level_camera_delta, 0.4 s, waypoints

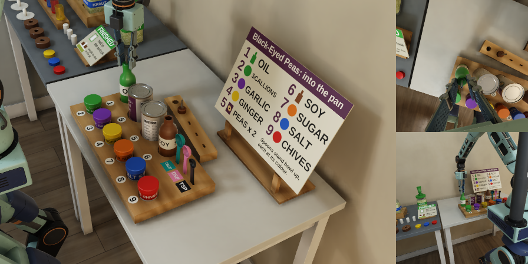R -175 774 1212, 0 100 1, 90 1 -43, 26. Base. Camera 951, 3 65 76, 100 -5 0

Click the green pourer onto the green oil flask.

R499493499499500500488 B500500500
